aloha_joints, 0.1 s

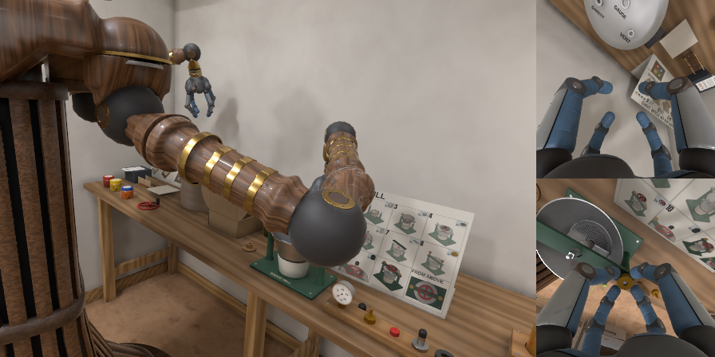R joints 74 74 -83 121 79 -104 135, 557 -389 948, 0 0 -100, 0 -100 0, 33, tips 0 -27 179, 26 -1 179, 0 26 178, -27 -1 178. L joints 83 101 -66 110 91 -98 40, 607 545 1229, 29 17 -94, -93 -17 -32, 69, tips 0 45 179, 45 0 179, 0 -44 179, -44 0 178. Torso joints 280. Base. Camera -71 -902 1304, 60 76 -25, 80 -60 8
[1.451, 1.754, -1.156, 1.919, 1.591, -1.710, 0.694, 0.36, 0.000, 0.045, 0.179, 0.045, 0.000, 0.179, 0.000, -0.044, 0.179, -0.044, 0.000, 0.178, 1.290, 1.292, -1.449, 2.111, 1.386, -1.813, 2.349, 0.17, 0.000, -0.027, 0.179, 0.026, -0.001, 0.179, 0.000, 0.026, 0.178, -0.027, -0.001, 0.178, 0.280, 0.000, 0.000, 0.000]

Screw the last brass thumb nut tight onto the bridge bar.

[1.451, 1.755, -1.156, 1.919, 1.591, -1.710, 0.694, 0.35, 0.000, 0.044, 0.179, 0.045, 0.000, 0.178, 0.000, -0.045, 0.178, -0.044, 0.000, 0.179, 1.292, 1.316, -1.464, 2.109, 1.400, -1.790, 1.943, 0.23, 0.000, -0.032, 0.179, 0.032, 0.000, 0.179, 0.000, 0.031, 0.178, -0.031, 0.000, 0.179, 0.280, 0.000, 0.000, 0.000]
